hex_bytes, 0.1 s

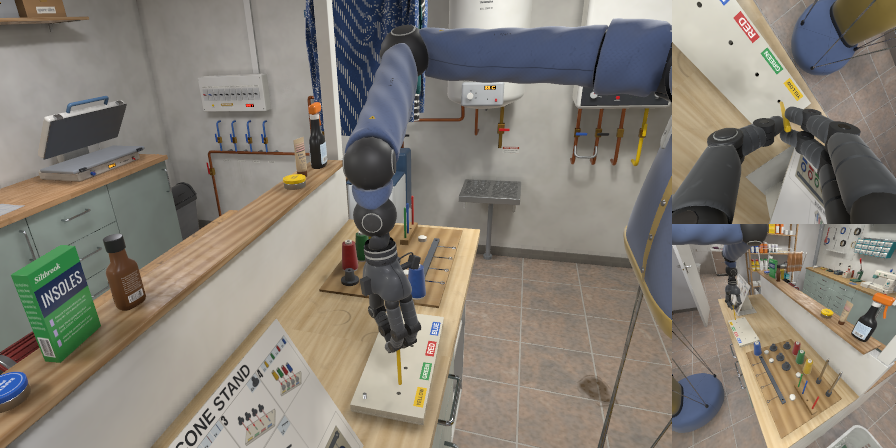R 72 576 753, 10 99 -4, 49 -8 -87, 0, tips 0 -10 176, 15 10 178, -15 6 176. Base. Camera 1600, -3 39 92, 100 7 0

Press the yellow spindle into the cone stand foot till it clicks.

8027ED8448137F7801FF6800800800800800800800800800800800800
